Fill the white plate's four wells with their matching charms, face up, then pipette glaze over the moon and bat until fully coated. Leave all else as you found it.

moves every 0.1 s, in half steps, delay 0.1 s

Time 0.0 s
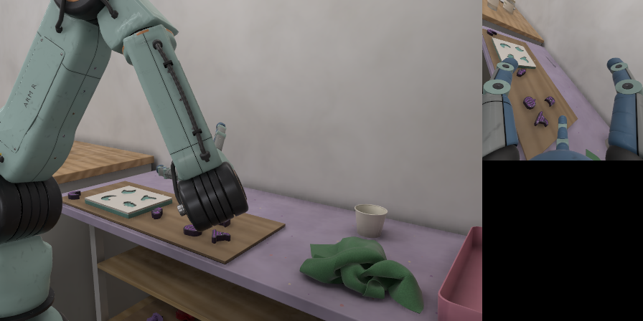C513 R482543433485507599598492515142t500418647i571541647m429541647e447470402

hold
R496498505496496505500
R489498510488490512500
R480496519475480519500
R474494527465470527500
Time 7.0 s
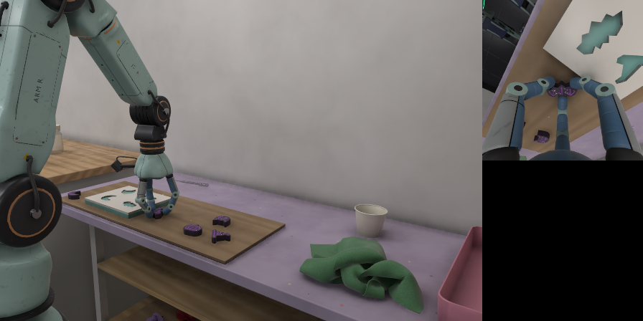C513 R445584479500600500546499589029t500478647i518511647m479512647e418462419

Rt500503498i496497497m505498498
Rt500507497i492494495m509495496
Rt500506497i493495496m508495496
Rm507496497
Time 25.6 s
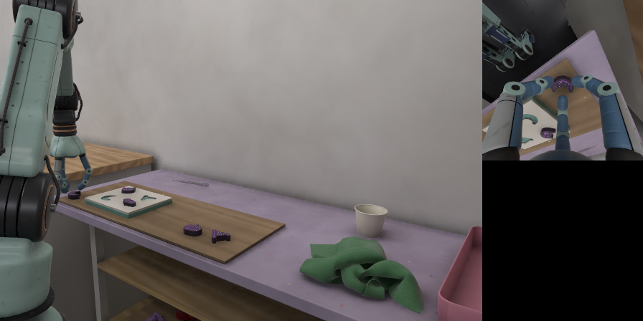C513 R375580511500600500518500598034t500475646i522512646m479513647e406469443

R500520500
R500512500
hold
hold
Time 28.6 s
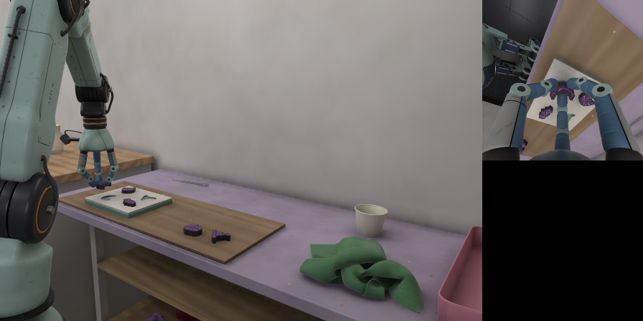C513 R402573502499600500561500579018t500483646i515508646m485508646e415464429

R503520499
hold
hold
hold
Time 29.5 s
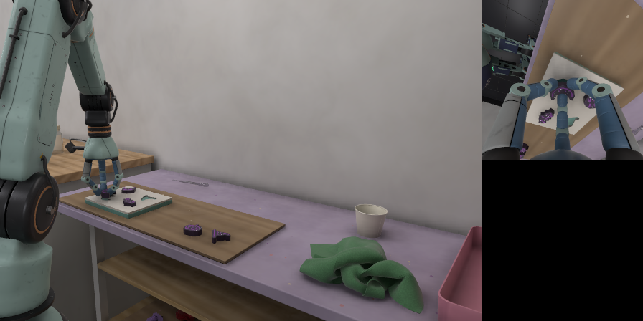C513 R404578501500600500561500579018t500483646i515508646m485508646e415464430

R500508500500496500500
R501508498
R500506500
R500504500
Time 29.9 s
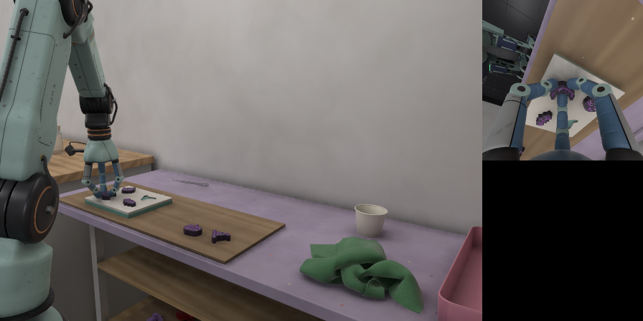C513 R404580501500600500559500581018t500483646i515508646m485508646e415465431

hold
hold
Rt500505498i492497497m509495496
Rt500502499i497499499m503498499
Rt500499500i501501500m499501500
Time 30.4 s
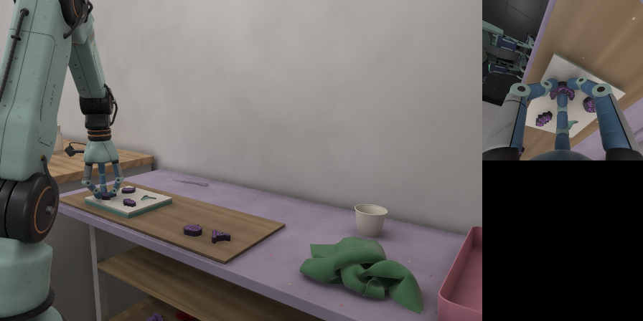C513 R404580501500600500559500581018t500482646i515508646m485508646e415465432

Rt500497500i503502500m497502500
Rt500497500m497502500
hold
hold
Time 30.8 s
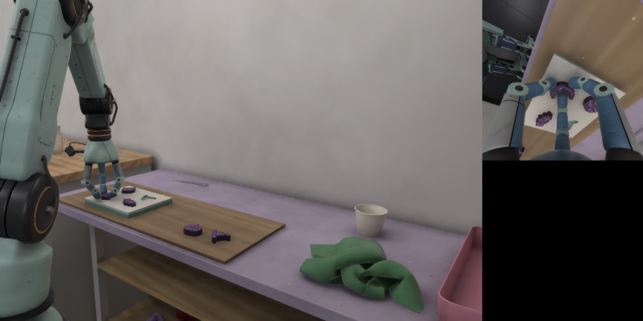C513 R404580501500600500559500581024t500479646i518510646m483509646e415465432

hold
Rm498501500
hold
hold
Rm500499500
Ri501500500m501500500
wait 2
R500486500t500497500i503502500m497502500
R500470500
R501452498i503502500
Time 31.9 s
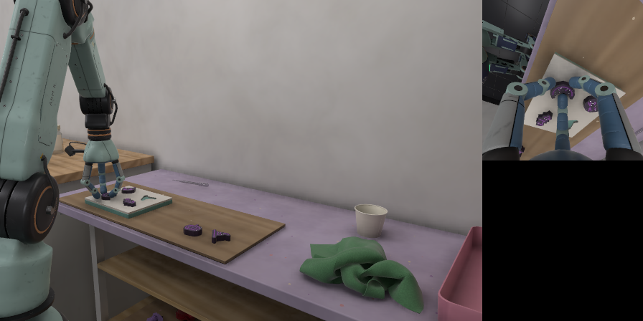C513 R404579501500600500559500581027t500478646i519510646m481511646e415465431

R506440496500498500500
R528446483500488500500t500499500
R554460466500478500500
R574478452500468500500
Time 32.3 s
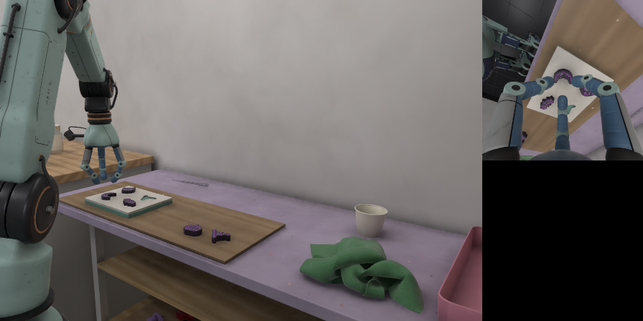C513 R406568500500600501556499583033t500476646i522512646m479512646e416462423

R584492445498462499500
R587500444498462499500
R590502443499460497500
R590502443497460496500
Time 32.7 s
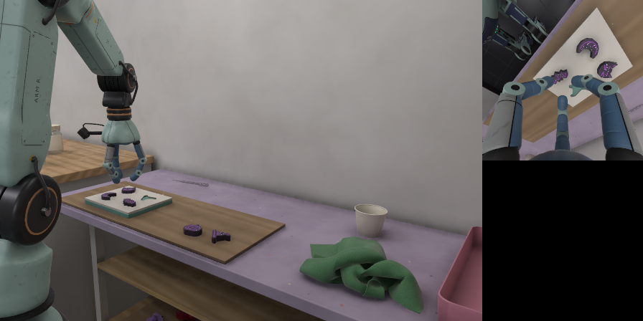C513 R424565488499600501532499595034t500475646i522512646m479512646e416460411

R590500443497460496500
R590500446498460499500
R591500444498460499500
R590502443497462496500
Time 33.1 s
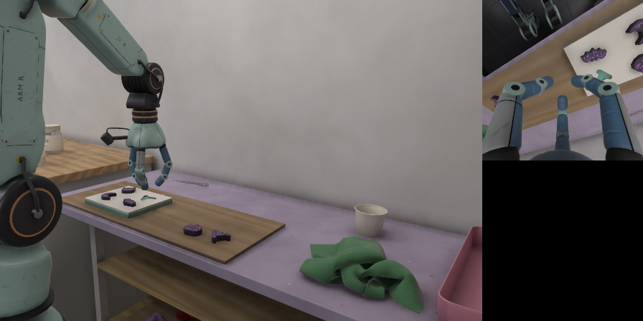C513 R444565476499600501502499600034t500475646i522512646m479512646e412460406

R589502445497462496500
R590504443497462496500
R589510445499462497500
R585518448499466497500
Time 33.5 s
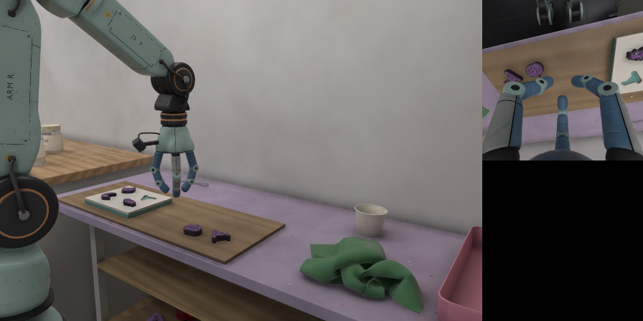C513 R463565464499600501474499596034t500475646i522512646m479512646e410460409

R582524449496470498500
R575530454496474498500
R568536460499478497500
R551532469499484497500
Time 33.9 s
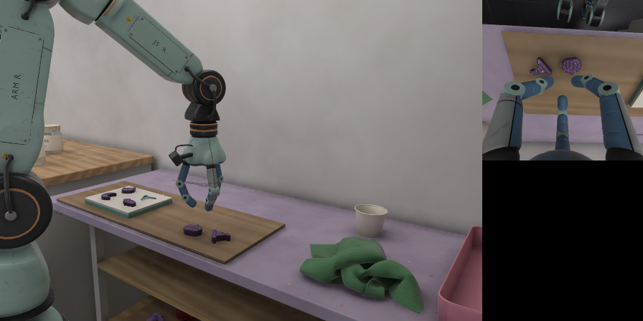C513 R481570453499600501452499588034t500475646i522512646m479512646e416461416

R535524479498490499500
R518514491
R505506498499498497500
hold
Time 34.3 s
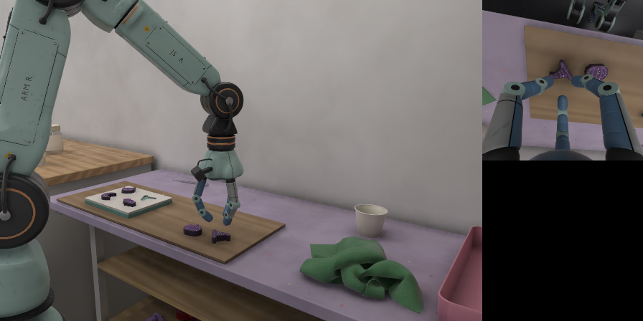C513 R489575448499600501445499583034t500475646i522512646m479512646e423463419

hold
hold
R495510493500504500500
R490520489500506500500
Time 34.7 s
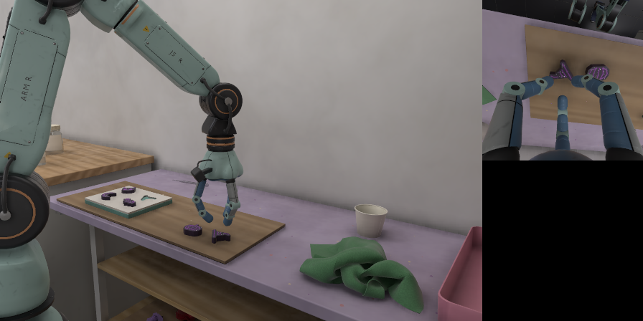C513 R489576448500600500444500583034t500475646i522512646m479512646e423463418

R490526489500506500500
R494530490
R496528494500502500500
R496522498500502500500
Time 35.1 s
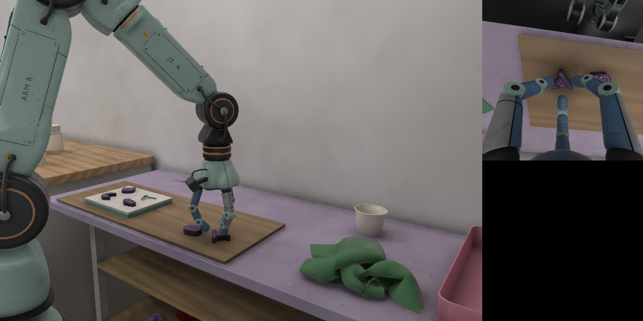C513 R487581446500600500447500585034t500475646i522512646m479512646e424463419

R500512500
R500504500
hold
hold
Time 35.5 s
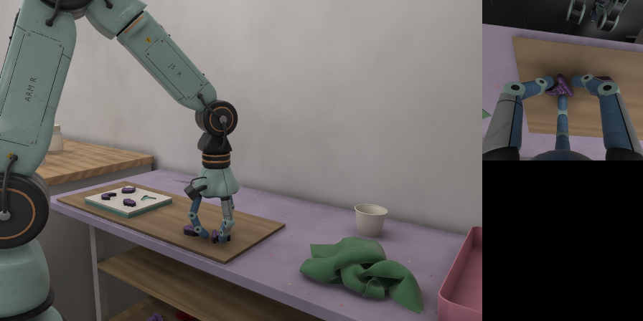C513 R486584445500600500448500586034t500475646i522512646m479512646e425463420

Rt500504500i496498500m504498500
hold
Ri496498500m504498500
Rt500504500i496498500m504498500
Ri496498500m504498500
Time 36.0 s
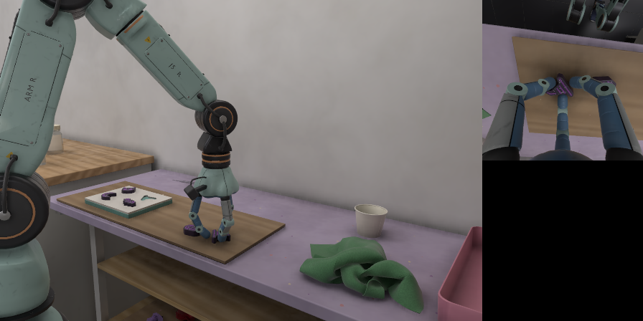C513 R486584445500600500448500586026t500479646i519510646m482510646e425463420

Rt500504500i496498500m504498500
Rt500499500i496498500m500499500
Rt500502499i496498498m504498498
Rt500505498i493496496m508495496
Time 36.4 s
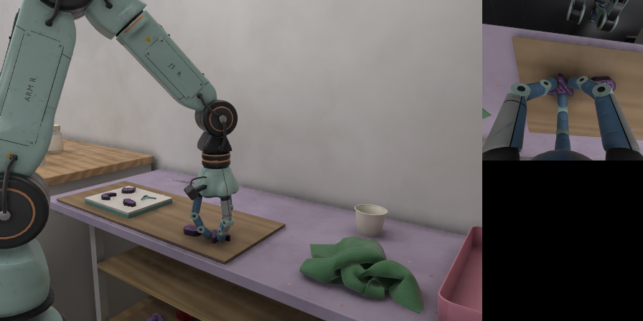C513 R486584445500600500448500586021t500481646i516509647m484509647e425463420

Rt500506498
hold
hold
R500486500
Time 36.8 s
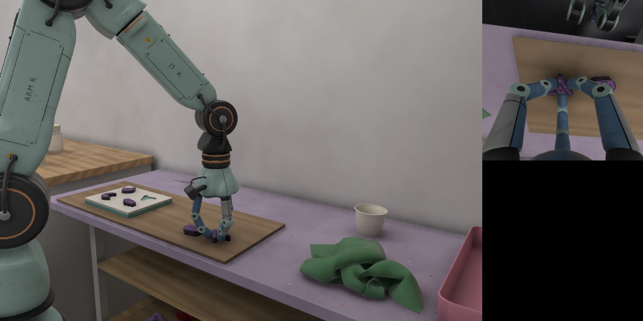C513 R486584445500600500448500586019t500482646i515508646m485508646e425463420

R500468500
R496448503
R489440510
R466456534499502502500
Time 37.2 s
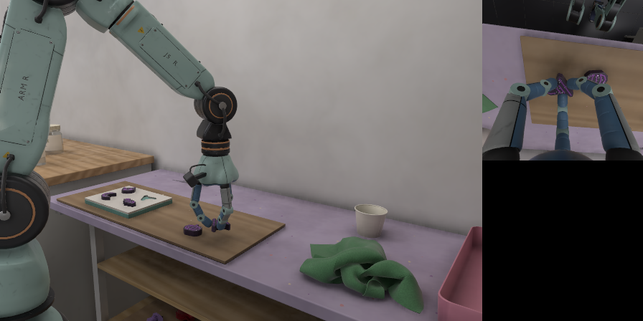C513 R486576446500600500448500586019t500482646i515508646m485508646e421462418

R444478560t500507497i493496496m509495495
R431492573500502500500i492495496m510494495
R428498576t500508496i491495495
R428500576502502501500m510494495
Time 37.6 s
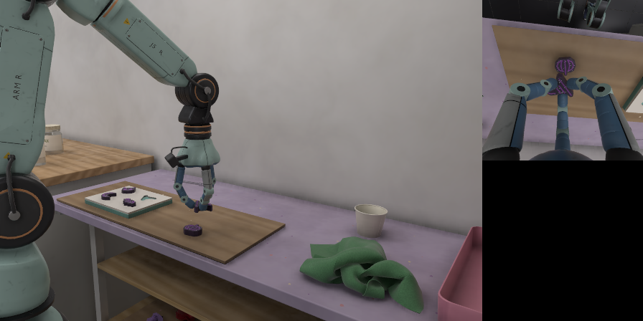C513 R474571459501600499449501586018t500482646i515508646m485508646e415461414

R428502576502504501500
R427502578t500507497i491495496
R427500578501502503500
R428500576503502504500
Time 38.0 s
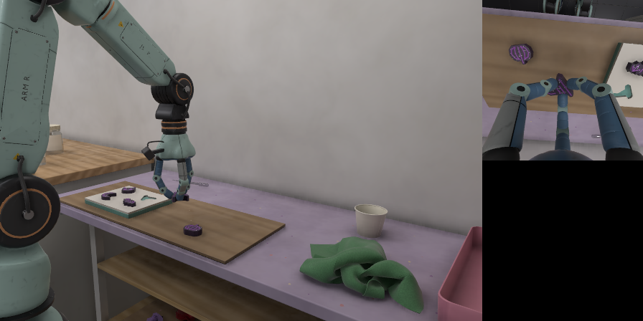C513 R458571475501600499451501587018t500482646i515508646m486509646e415461414

R428502576504504502500
R427502578
R429504574501502503500
R437514567501502503500
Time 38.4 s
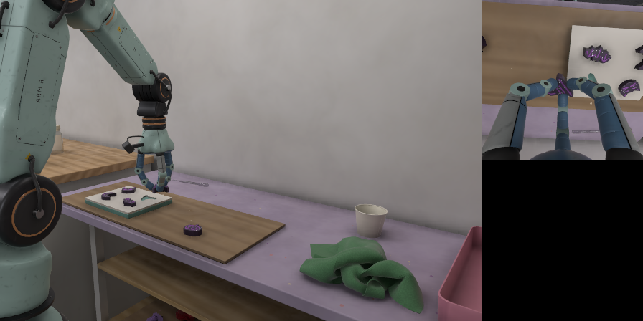C513 R442571492501600500453501588018t500482646i515508646m486509646e418462420

R445526558
R468532534
R489532514
R499520502
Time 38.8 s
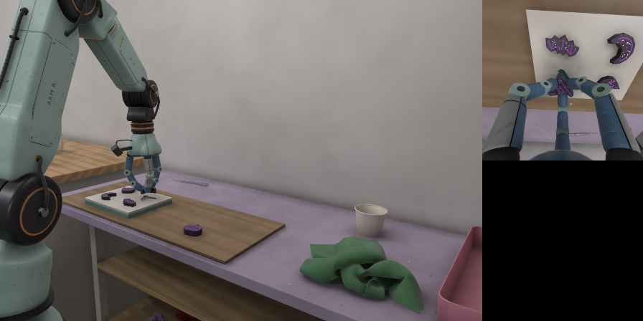C513 R433576501500600499454501589018t500482646i515508646m486509646e419465429

hold
hold
hold
Rm509493495
hold
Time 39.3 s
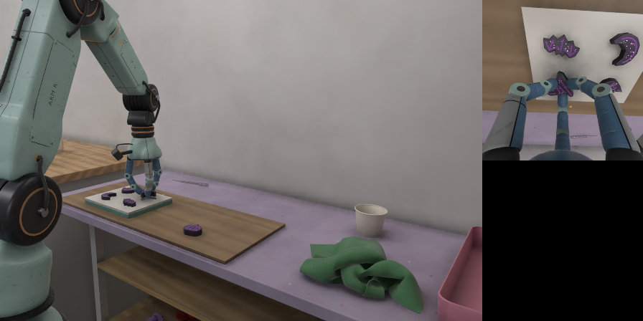C513 R433578501500600500454500589018t500482646i515508646m486509646e420465431

hold
R499502502500502500500
R499506502
R499508502501502498500
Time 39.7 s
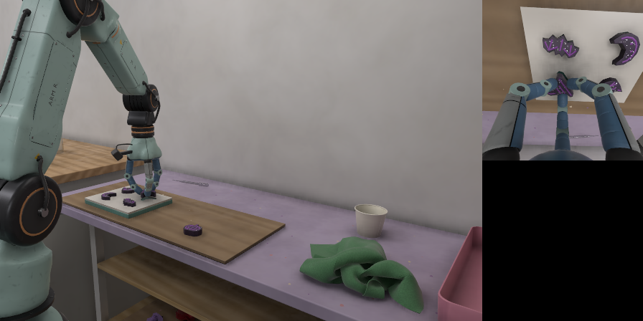C513 R433578502500600500454500589018t500482646i515508646m485508646e420465431

R499510502
R500508500500502500500
R500508500
R500506500
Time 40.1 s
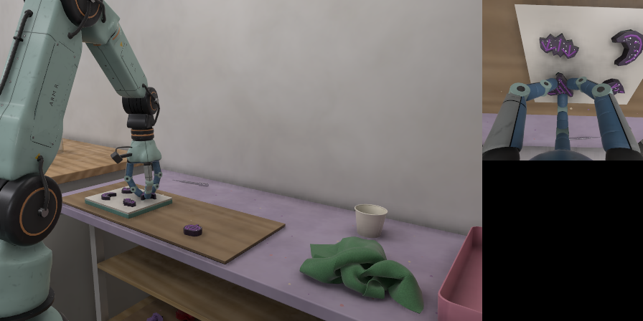C513 R433580502501600500456500590018t500482646i515508646m485508646e420466432

hold
R500500500
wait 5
Rt500506498i494497497m507495496
Rt500502499i498499499m502498499
Rt500499500i501501500m499501500
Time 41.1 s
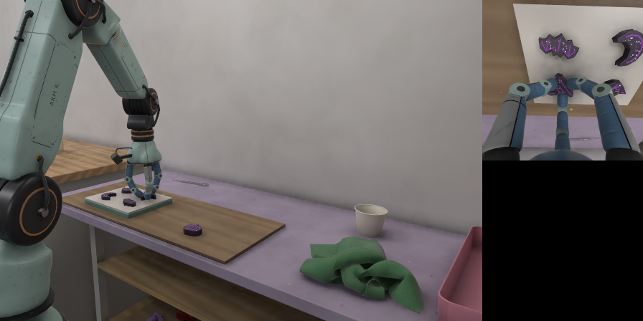C513 R433580502500600500456500590018t500482646i514508646m485508646e420466432

Rt500497500i503502500m497502500
Rt500497500i503502500
Rm498501500
Rt500500499
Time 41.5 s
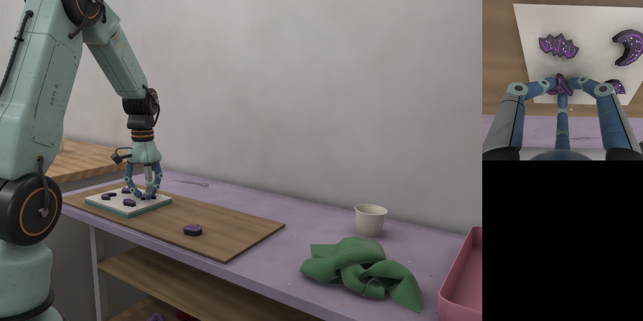C513 R433580502500600500456500590025t500478646i517509646m482510646e420466432

hold
hold
hold
Rt500500501
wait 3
R500486500t500499500i501500500m499501500
R502470501500498500500
R506452510501492498500t500498500i502501500m498501500
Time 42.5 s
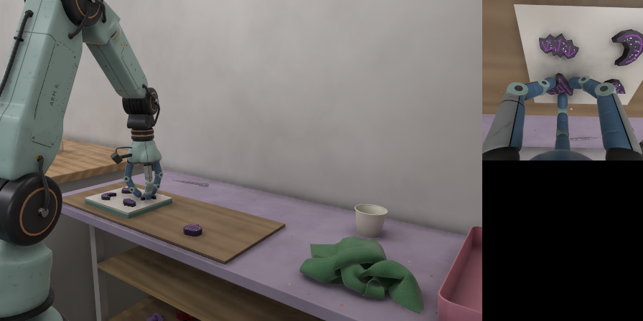C513 R433579502501600500456500590026t500479646i518510646m482510646e420466431

R517444524504480497500i502502500m498501500
R534458550509460495500
R551480574513444491500
R558492586514436489500t500499500
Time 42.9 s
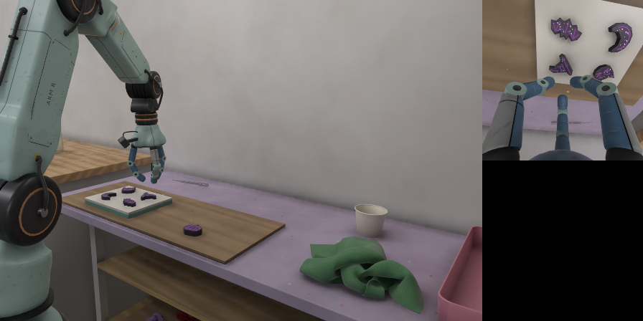C513 R437569508502600504441498581030t500477646i520511646m480511646e420465430

R558496586513434486500
R560500587511436487500
R560506587505442489500
R560514587498448490500
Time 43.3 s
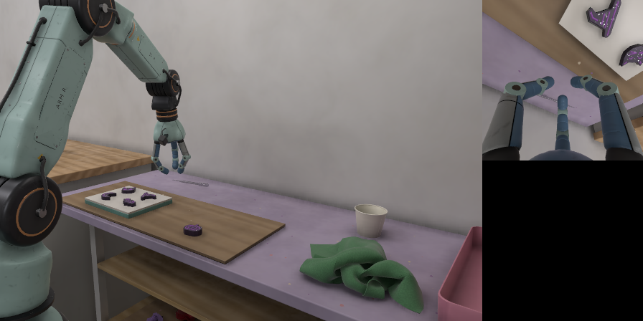C513 R450568527505599515410498544031t500476646i520512646m480512646e424470440

R557522585492454494500
R553528579485462499500
R548530570480470504500
R537528553482480505500
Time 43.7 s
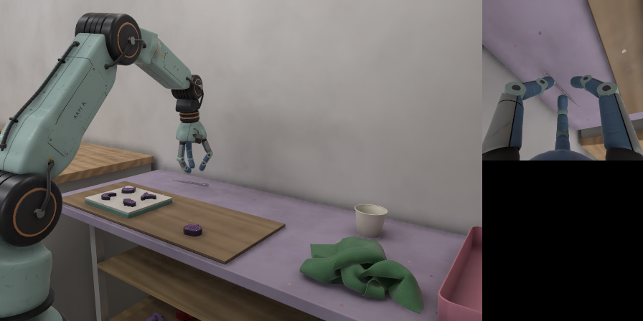C513 R462572545503599510401502510031t500476646i520512646m480512646e432484459

R525524536488488503500
R512512517493494501500
R504504506
R500500500
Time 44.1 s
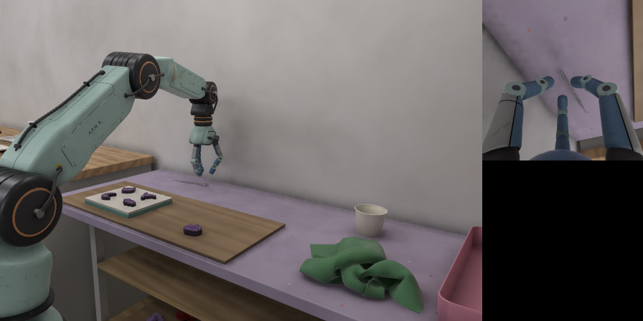C513 R468577553500600500400500499031t500476646i520512646m480512646e437500472

hold
hold
hold
R499510502500502500500
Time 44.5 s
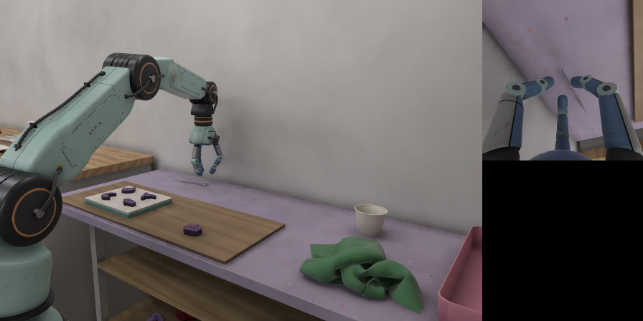C513 R468577553500600500400500499031t500476646i520512646m480512646e437500472

R499520502
R499530502500504500500
R501534503
R501530503
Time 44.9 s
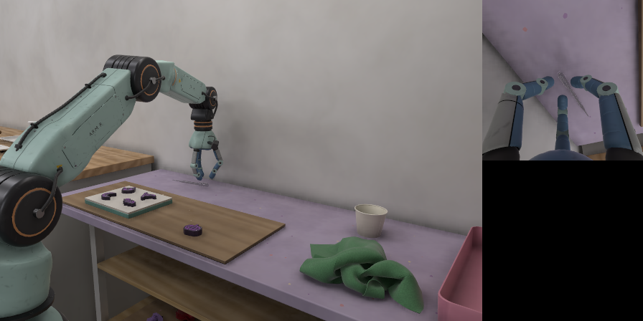C513 R467582553500600500400500501031t500476646i520512646m480512646e437501473

R499524502
R500512500
hold
R500500500
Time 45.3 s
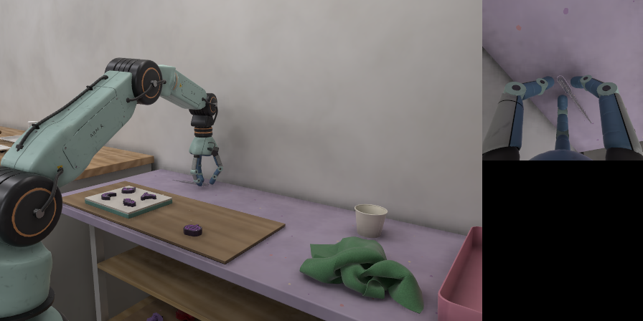C513 R468586553500600500400500501031t500476646i520512646m480512646e437503474

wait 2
R500502500
R500506500
R500508500
R500508500
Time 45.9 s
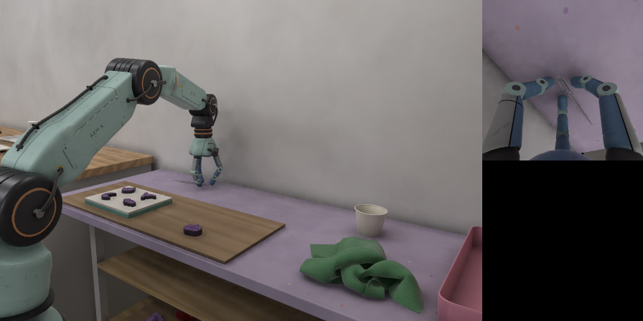C513 R467587553500600500400500501031t500476646i520512646m480512646e437503474

R500506500
R500506500
hold
R500500500i501501501
Rm499501501
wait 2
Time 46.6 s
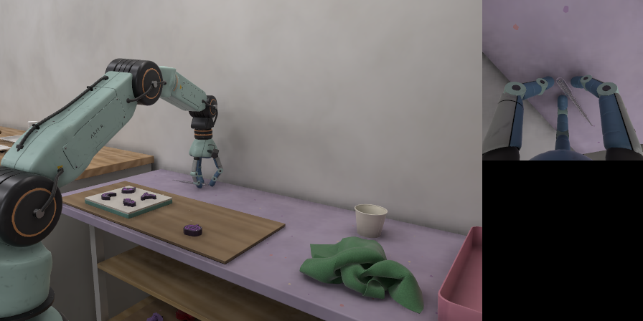C513 R467587553500600500400500501032t500476646i521512646m479512647e437503474

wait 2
Rt500504500i496498500m504498500
hold
Rt500504500i496497500m505498500
Rt500504500i496497500m504497500
Rt500504500i496498500m504497500
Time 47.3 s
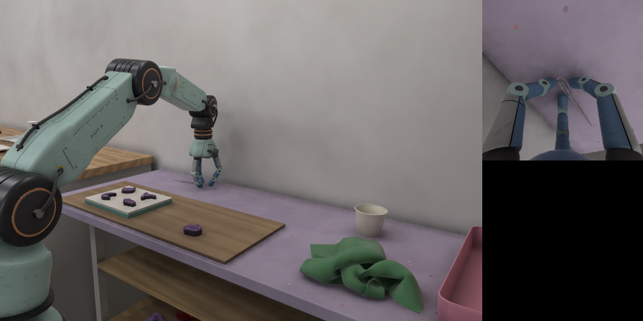C513 R467587553500600500400500501024t500480646i517510646m483510647e437503474

Rt500504500i496498500m504497500
Rt500504500i500500499m505498500
Rt500499500m505498500
Rm506497500
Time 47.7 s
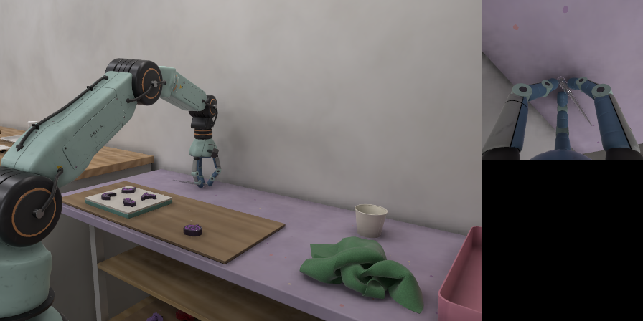C513 R467587553500600500400500501017t500484646i515509647m486507647e437503474

Rt500502499i497498499m503499498
Rt500506498i492496497m506497496
Rt500509497i488494495m509495494
Rt500508497i488494495m509495495
